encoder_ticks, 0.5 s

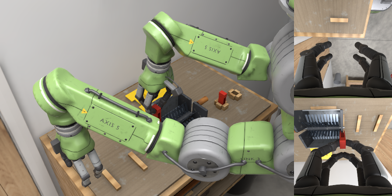R joints -47 15 54 45 124 134 85, 469 185 193, 17 3 -98, -1 100 3, 7, tips 18 -12 145, 18 11 146, -18 4 144, -18 -4 144. L joints 36 -10 71 55 66 -154 30, 431 447 170, 1 0 -100, -100 0 -1, 58, tips 18 37 147, 18 -37 146, -18 -37 147, -18 37 147. Torso joints 794. Base. Camera -48 595 812, 59 -45 -67, -64 -77 -5
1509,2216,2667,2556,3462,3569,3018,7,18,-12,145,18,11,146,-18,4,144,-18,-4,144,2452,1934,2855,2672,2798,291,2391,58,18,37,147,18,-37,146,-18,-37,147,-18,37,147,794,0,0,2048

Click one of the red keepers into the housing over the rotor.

1510,2211,2626,2577,3493,3525,3050,0,18,26,117,18,-41,99,-18,-41,100,-18,41,100,2452,1934,2854,2672,2798,291,2391,57,18,36,147,18,-37,147,-18,-37,147,-18,36,147,794,0,0,2048
